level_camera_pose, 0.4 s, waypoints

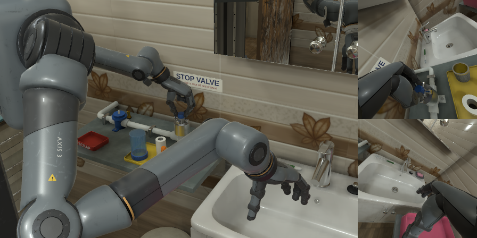R 173 603 716, 0 100 1, 82 0 57, 96, tips 17 -13 122, 29 106 123, 6 107 125, -18 107 121. L -25 692 1318, -1 100 1, -100 -1 3, 16, tips 16 -30 123, 25 -63 124, 6 -62 124, -13 -40 59. Base. Camera 819, -2 48 88, 100 5 0
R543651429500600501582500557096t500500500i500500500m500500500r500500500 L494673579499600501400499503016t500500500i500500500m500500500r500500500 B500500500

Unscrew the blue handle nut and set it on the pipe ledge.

R543651429500600500582500557096 L494673579500600501430501429001t503482494i499511497m500508497r500499498
